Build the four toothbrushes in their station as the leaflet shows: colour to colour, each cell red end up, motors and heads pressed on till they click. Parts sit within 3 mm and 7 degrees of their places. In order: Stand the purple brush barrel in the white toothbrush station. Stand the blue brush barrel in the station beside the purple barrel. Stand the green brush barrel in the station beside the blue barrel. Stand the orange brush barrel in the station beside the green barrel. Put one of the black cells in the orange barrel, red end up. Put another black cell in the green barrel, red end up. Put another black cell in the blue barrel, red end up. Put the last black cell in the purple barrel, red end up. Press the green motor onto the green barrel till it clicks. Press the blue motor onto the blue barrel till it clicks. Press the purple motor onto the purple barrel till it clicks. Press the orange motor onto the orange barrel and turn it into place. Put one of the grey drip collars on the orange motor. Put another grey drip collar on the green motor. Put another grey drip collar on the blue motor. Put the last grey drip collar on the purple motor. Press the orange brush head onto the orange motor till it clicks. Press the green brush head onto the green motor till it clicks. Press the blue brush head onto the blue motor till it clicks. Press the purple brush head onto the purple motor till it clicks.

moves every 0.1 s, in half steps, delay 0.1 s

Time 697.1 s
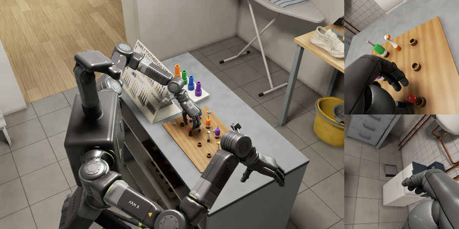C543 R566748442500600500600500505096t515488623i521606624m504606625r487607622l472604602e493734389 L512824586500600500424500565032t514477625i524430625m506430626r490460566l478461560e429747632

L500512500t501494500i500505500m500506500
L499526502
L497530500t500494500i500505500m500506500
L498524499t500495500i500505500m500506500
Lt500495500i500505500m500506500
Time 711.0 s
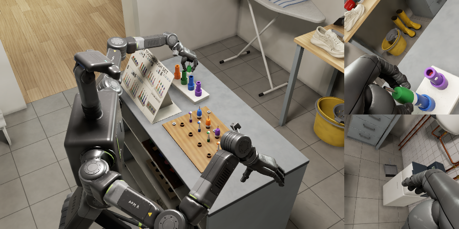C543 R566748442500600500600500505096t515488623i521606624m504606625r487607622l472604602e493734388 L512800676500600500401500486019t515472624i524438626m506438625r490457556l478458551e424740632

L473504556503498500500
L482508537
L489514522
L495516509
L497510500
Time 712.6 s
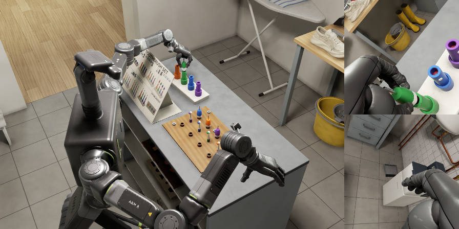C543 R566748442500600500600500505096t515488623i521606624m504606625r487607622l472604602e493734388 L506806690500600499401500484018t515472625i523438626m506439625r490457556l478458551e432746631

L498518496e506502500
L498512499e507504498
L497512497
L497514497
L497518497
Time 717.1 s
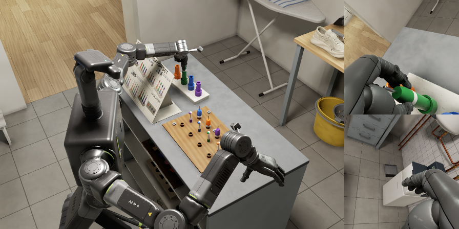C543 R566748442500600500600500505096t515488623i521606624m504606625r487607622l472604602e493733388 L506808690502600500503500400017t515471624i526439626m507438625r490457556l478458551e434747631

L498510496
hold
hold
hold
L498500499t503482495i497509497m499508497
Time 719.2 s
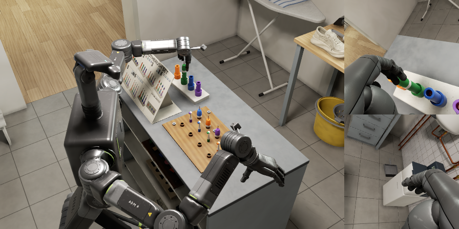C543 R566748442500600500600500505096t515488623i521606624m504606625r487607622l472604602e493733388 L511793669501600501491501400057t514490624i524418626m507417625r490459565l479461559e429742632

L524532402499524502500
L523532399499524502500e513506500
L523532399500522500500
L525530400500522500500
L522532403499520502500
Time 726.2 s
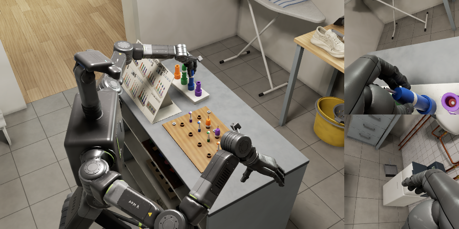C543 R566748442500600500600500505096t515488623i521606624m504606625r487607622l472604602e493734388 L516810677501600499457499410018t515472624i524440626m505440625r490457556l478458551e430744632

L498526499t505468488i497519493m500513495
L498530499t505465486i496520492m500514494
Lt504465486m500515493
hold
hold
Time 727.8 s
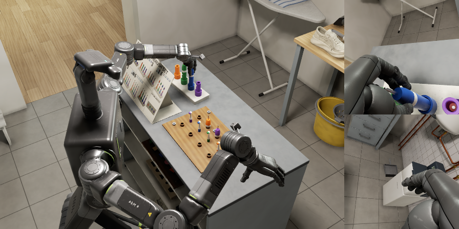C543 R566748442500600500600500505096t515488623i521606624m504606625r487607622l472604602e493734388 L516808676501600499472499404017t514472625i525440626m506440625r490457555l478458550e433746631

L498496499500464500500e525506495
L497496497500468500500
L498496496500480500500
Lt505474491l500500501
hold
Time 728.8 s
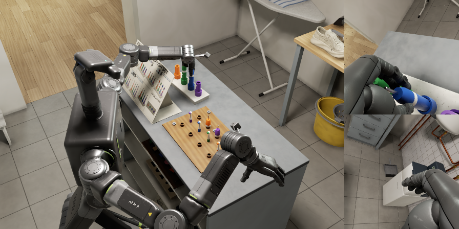C543 R566748442500600500600500505096t515488623i521606624m504606625r487607622l472604602e493733388 L516809677502600499494499400018t515472625i525440626m506440625r490457556l478458551e438747631

L497508497
hold
Lt504473491i496516494
Lt504474491
hold
L500500497t504479494i497513496m500509496
Lt501493499i499504499m500503499
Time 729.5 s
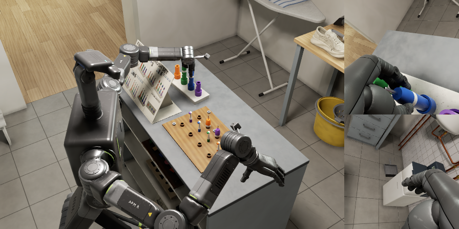C543 R566748442500600500600500505096t515488623i521606624m504606625r487607622l472604602e493733388 L516810677502600499494499400018t515472625i524440626m506440625r490457556l478458551e438748630

L498498499t500501500i500499500m500499500
L498498499t500501500i500499500
L498496499t500501500i500498500m500498500
L498494496t500502500i500498500m500497500
L497486497t500505499i500493499m500494500r500501501l500501501
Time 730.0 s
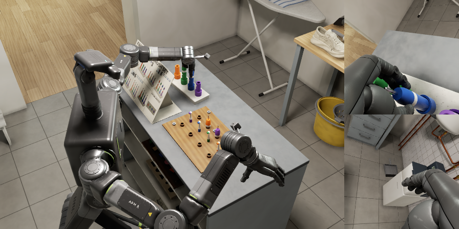C543 R566748443500600500600500505096t515488623i521606624m504606625r487607622l472604602e493733388 L516810677502600499493499400022t514475625i525438627m506438625r490457556l478458551e438748630

L497470497t501509499i499487499m500488500r500501502l500500503
L498454499t501512500i499484499m500485500r500502506l500501504
L498436499t500512500i499485499m500485500r500501504l501502506
L500422494t500506500i500492500r500503504l501501503
L508424470500506500500r500501505l501500502
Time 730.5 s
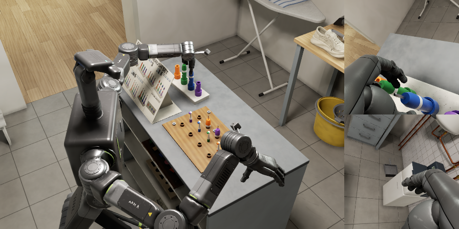C543 R566748442500600500600500505096t515488623i521606624m504606625r487607622l472604602e493733388 L516801677502600499493499400051t515487624i524421625m506422625r490459560l478459555e437746631

L515440442500516500500m501499500l500500502
L523470417502526501500
L527500407502532501500
L527516407500536500500r500500501l501501501
L524520413500536500500
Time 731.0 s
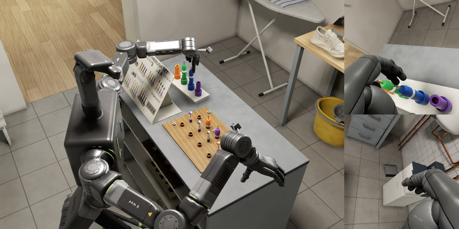C543 R566748442500600500600500505096t515488623i521606624m504606625r487607622l472604602e493733388 L521790661501600500477500403057t515489624i524417626m507417625r490460565l478460559e435744631

L522520419499538502500
L522518422499538502500
L521516426498538499500
L521516426500538500500
L520516428500536500500
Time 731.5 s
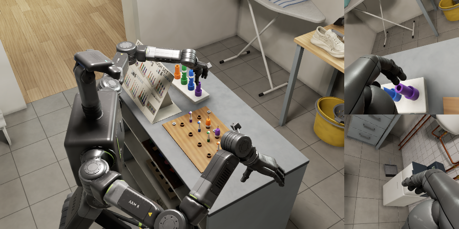C543 R566748442500600500600500505096t515488623i521606624m504606625r487607622l472604602e493733388 L528796640501600499445500416057t515489624i524417626m507417625r490460566l479461559e435745631

L520516428500536500500
L519516429500538500500e513504498
L519514429500538500500e513504498
L520514428498538499500e517508496
L521518426500536500500e520510496
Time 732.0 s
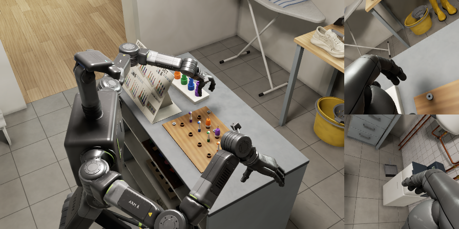C543 R566748442500600500600500505096t515488623i521606624m504606625r487607622l472604602e493733388 L534801620500600500418500442057t515489624i524417626m507417625r490460566l479461559e439747630

L522518424501536498500e528514492
L522516422501538498500
L522518416500538500500
L524520413500536500500
L525520416500530500500
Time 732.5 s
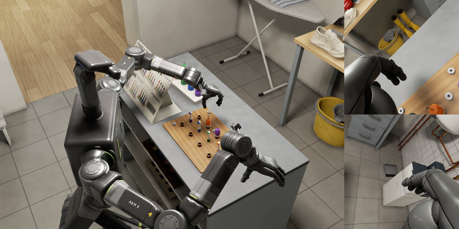C543 R566748442500600500600500505096t515488623i521606624m504606625r487607622l472604602e493733388 L541807599500600500404500474057t515489624i524417626m507417625r490460566l479461559e447752627

L522520424498526499500
L516518438498520499500
L511518457500512500500
L506522471500506500500
L502524486
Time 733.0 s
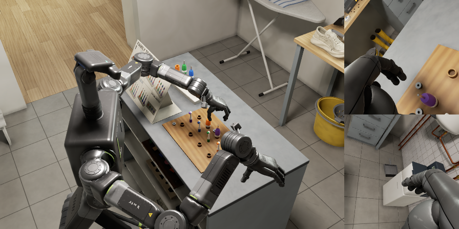C543 R566748442500600500600500505096t515488623i521606624m504606625r487607622l472604602e493733388 L546813583500600500400500492057t515489624i524417626m507417625r490460566l479461559e455758623

L500514494
hold
hold
L500514500t500497500i500502500m500503500
L503534500t500494500i500504500m500505500
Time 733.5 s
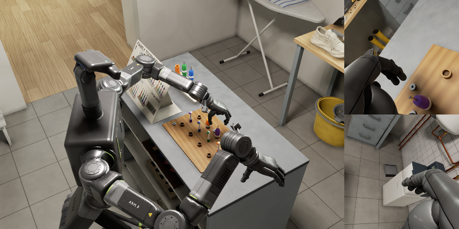C543 R566748442500600500600500505096t515488623i521606624m504606625r487607622l472604602e493733388 L546816581500600500400500492057t515489624i524417626m507417625r490460566l479461559e456759623

L501546498t500495500i500504500m500505500
L500548500t500495500i500505500m500505500
L497548500t500496500i500505500m500505500
L497546500t500496500i500506500m500505500e505512494
L497536497t500497500i500506500m500505500
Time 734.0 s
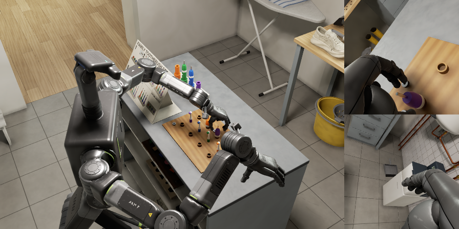C543 R566748442500600500600500505096t515488623i521606624m504606625r487607622l472604602e493734388 L547829582499600500400499492042t515482624i524424626m507425625r490460566l479461559e457764621

L498524499t500496500i500506500m500505500
L498512499i500506500m500505500
Lt500496500i500507500m500505500
L497498500t500496500i500507500m500505500
Lt500496500i500507500m500505500
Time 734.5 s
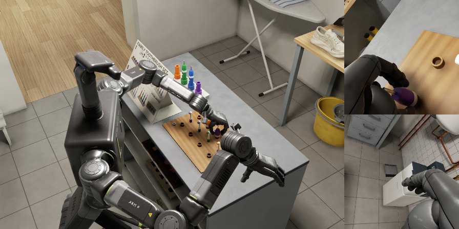C543 R566748442500600500600500505096t515488623i521606624m504606625r487607622l472604602e493734388 L547834582500600500400500492028t515477624i524434626m507433625r490460566l479461559e457765620

Lt500496500i500507499m500505500
Lt500501500i500502499m500505500
L498498499t500501500m500505500
L498496499m500505500
L498484499t500493499i499503499m500501499
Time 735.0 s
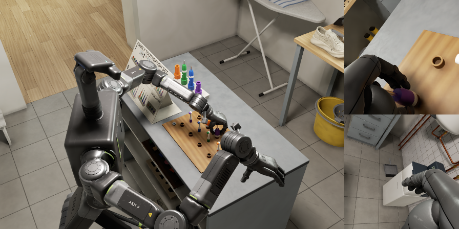C543 R566748442500600500600500505096t515488623i521606624m504606625r487607622l472604602e493734388 L547834582500600500400500492023t515477625i524438625m507440626r490460566l479461559e457765620

L497470500t501488498i499505499m499502498r500500498l500500498
L496454505t501485497i499506499m499503498r500500497
L495442512t501488497i499507498m500505498l501500497
L490434533i499508498m500506498r500500497
L484434555t501489497i499509497r500500497l501499498
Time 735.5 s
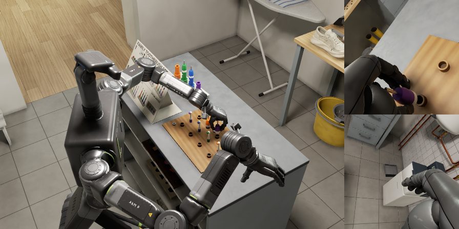C543 R566748442500600500600500505096t515488623i521606624m504606625r487607622l472604602e493734388 L546824583500600500400500492019t515474624i524438626m506439625r490460563l479461557e454760623

L479440577t501487497r500500497l500500498
L476448587r500500497l500500498
L475456594t501486497i498508498r500500497l500500498
L475462594l500499498
L472470597m500506497r500499498l500499498
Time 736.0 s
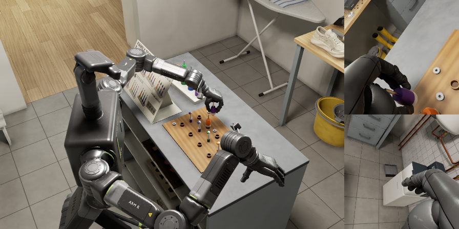C543 R566748442500600500600500505096t515488623i521606624m504606625r487607622l472604602e493734388 L541811603500600500400500492019t515474624i525439625m506440625r490460559l479460554e444752629

L472470600t502485496i498509497l500499498
L472474597
L473474596t502484496i498510497r499499499l500499499
L473474596m499507497
L472472597r499499499
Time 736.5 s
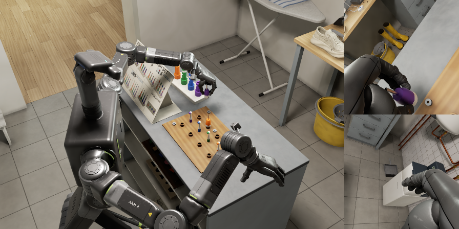C543 R566748442500600500600500505096t515488623i521606624m504606625r487607622l472604602e493734388 L535804629500600500400500492019t515474624i524439626m507440625r490459557l478459551e433745631

L471474596r500498499
L473478593
L477488583
L481498568
L487508546
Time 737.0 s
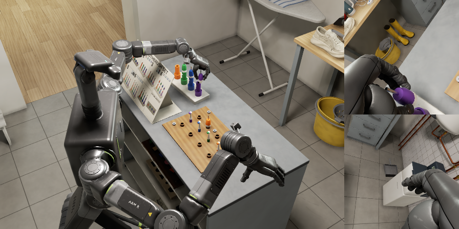C543 R566748442500600500600500505096t515488623i521606624m504606625r487607622l472604602e493734388 L528799655500600500400500492019t515474624i524439626m506440625r490457556l478458551e430743632

L491518529
L494522513
L495518503
L496508499
L497502497
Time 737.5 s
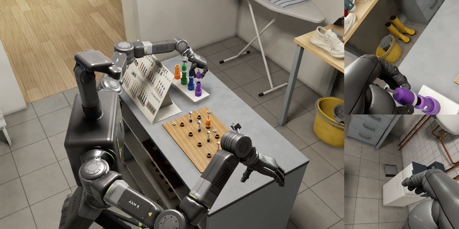C543 R566748442500600500600500505096t515488623i521606624m504606625r487607622l472604602e493734388 L526804662500600500400500492019t515474624i524439626m506440625r490457556l478458551e432745632

L498498499
hold
Lt502480494i498512495
L500500500494500500500t504470489i497517493m500512494
L502502501487500502500t504467487i496519492m500514493e521504497
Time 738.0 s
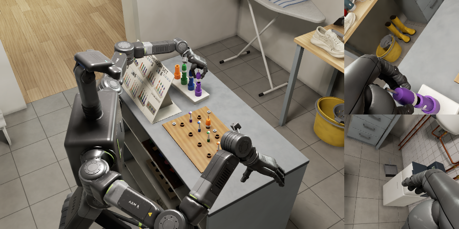C543 R566748442500600500600500505096t515488623i521606624m504606625r487607622l472604602e493734388 L526805663500600498400499492018t515473624i524440626m506440625r490457556l478458551e432745631

L501502498t504466487i496520492m499515493
L501500498497500500500
L497510497
L497516497t505466487
L497518497
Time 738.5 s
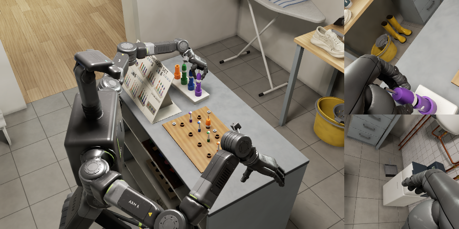C543 R566748442500600500600500505096t515488623i521606624m504606625r487607622l472604602e493733388 L526807663499600494400498492017t514473624i524440626m505441625r490457556l478458551e435746631

L498514499
L498512499
L498512496
L497518497
L497524497
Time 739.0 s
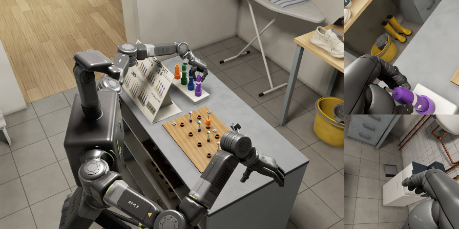C543 R566748442500600500600500505096t515488623i521606624m504606625r487607622l472604602e493733388 L526810663500600494400499492017t514473624i524440626m505441625r490457556l478458551e436747631

L498530499
L498532499t505466486i497518492m501515492
hold
L498532499499502504500
hold
